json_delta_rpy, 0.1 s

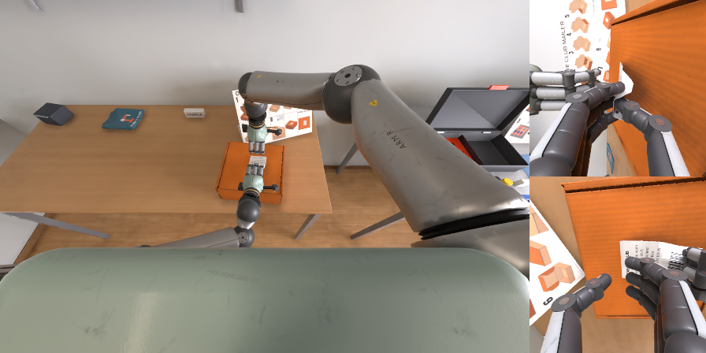R 623 31 1004, 5 0 -100, -99 9 -5, 18, tips 0 -17 144, 23 18 146, 0 18 146, -23 18 146. L 520 37 984, 92 -8 -38, -37 3 -93, 0, tips 0 5 144, 23 0 144, 0 -8 147, -23 -2 146. Base. Head 0 60. Camera 122 1 1623, 49 0 -87, 0 -100 0

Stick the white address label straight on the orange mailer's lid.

{"right": {"position": {"x": 0.3, "y": 0.4, "z": -9.1}, "grip": 0.12, "index": {"index_x": 0.0, "index_y": -2.3, "index_z": -0.1}, "middle": {"middle_x": 0.0, "middle_y": -2.3, "middle_z": -0.1}, "ring": {"ring_x": 0.0, "ring_y": -1.4, "ring_z": -0.1}}}
